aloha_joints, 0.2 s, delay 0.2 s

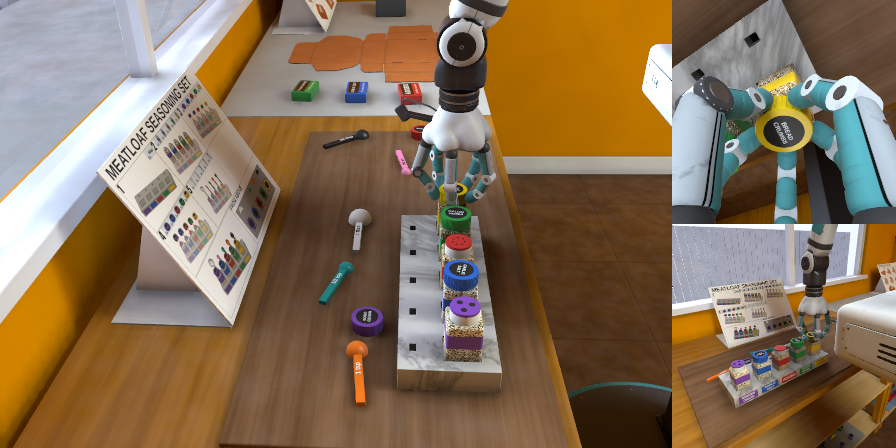R joints 6 29 129 0 21 168, 453 -36 119, 0 0 -100, -99 -10 0, 40, tips 0 -28 146, 24 -14 146, 19 21 145, -14 24 146, -28 -4 146. Torso joints 756. Base. Camera 539 927 660, 10 -84 -53, -100 -9 -4
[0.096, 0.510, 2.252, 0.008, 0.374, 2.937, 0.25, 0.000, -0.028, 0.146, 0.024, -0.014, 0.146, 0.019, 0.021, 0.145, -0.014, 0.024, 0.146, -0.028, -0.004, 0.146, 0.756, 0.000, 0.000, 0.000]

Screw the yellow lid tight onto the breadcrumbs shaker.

[0.096, 0.509, 2.253, 0.006, 0.377, 2.959, 0.25, 0.000, -0.029, 0.146, 0.025, -0.014, 0.146, 0.019, 0.022, 0.145, -0.014, 0.025, 0.146, -0.027, -0.007, 0.146, 0.756, 0.000, 0.000, 0.000]
